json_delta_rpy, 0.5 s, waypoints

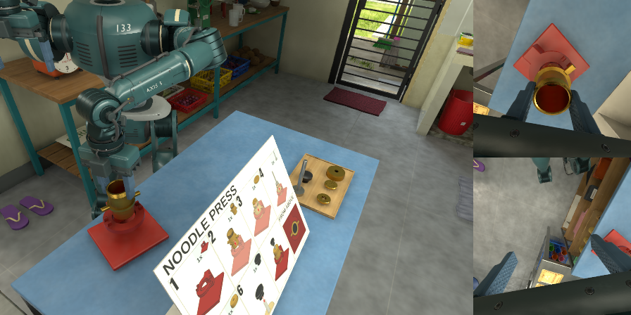R 327 -133 348, 0 0 -100, 0 100 0, 110. L 571 121 165, 0 0 -100, 29 96 0, 49. Base. Camera 1084 329 662, -79 8 -61, 5 100 7

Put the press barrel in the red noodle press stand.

{"right": {"position": {"x": -0.4, "y": 0.1, "z": 0.2}}, "left": {"position": {"x": 0.3, "y": -0.5, "z": -34.0}, "rotation": {"roll": -0.1, "pitch": 0.0, "yaw": 0.0}, "grip": 0.35}, "base": {"forward": 0.1, "left": 0.0, "turn_left": 0.0}}
